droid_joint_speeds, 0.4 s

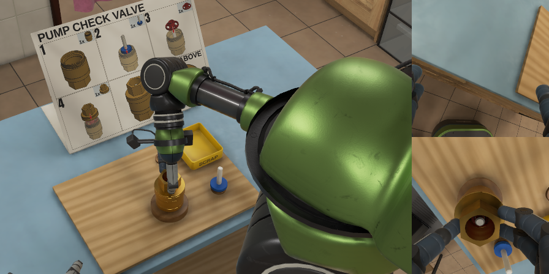R joints -9 30 56 30 -112 51, 578 -92 116, 0 -1 -100, 79 -61 1, 39, tips 0 -29 145, 12 28 147, -12 26 146. L joints 26 -1 84 67 -85 54, 534 256 100, 53 -27 -81, 6 -93 35, 126, tips 0 75 145, 12 -74 147, -12 -74 147. Torso joints 829. Camera -38 517 1128, 46 -53 -71, -73 -68 4

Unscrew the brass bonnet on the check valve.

[0.08, -0.25, 0.41, 0.38, 0.48, 1.02, 0.60, 0.000, -0.018, 0.001, 0.000, 0.015, 0.000, 0.000, 0.018, 0.001, 0.00, 0.00, 0.00, 0.00, 0.00, 0.00, 0.00, 0.000, 0.000, 0.000, 0.000, 0.000, 0.000, 0.000, 0.000, 0.000, 0.000]
